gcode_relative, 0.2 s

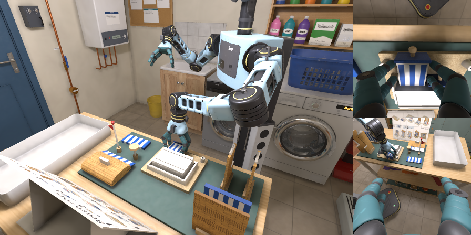R 400 -251 324, 35 66 -67, 88 -47 0, 112, tips 19 -66 131, 19 66 131, -19 66 131, -19 -66 131. L 415 196 59, 10 12 -99, -74 67 1, 66, tips 18 42 131, 19 -40 131, -19 -40 131, -19 41 131. Base. Camera 555 846 600, -19 -84 -50, -98 22 0

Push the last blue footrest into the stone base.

T2 G91 G1 X0.0 Y0.0 Z0.0 A0.0 B0.0 C0.0 S68.5
T2 M100 (thumb) 0.0 -1.0 0.1
T2 M100 (middle) 0.0 1.2 0.0
